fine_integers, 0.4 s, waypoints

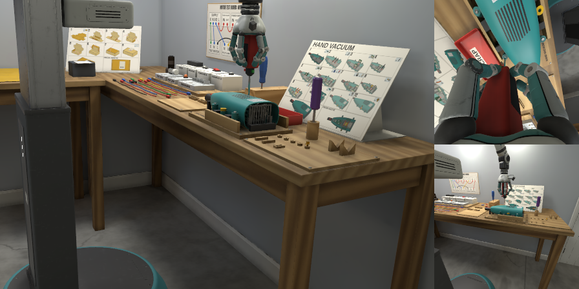R 520 -191 1045, 2 -1 -100, -17 99 -1, 37, tips 0 -30 145, 21 -9 145, 15 20 145, -17 19 145, -30 -11 145. Base. Camera -278 -1449 1179, 47 84 -27, 88 -47 4
51982,-19123,104482,-2610,31124,-109,3707,0,-2999,14509,2093,-859,14498,1454,1978,14504,-1688,1853,14464,-2972,-1144,14541,0,0,0

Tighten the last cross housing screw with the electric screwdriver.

51939,-19099,103977,-2599,31145,-27,2222,0,1398,11310,-2509,831,9400,-1438,-1928,9604,1418,-1944,9666,2427,864,9441,-9,-14,1
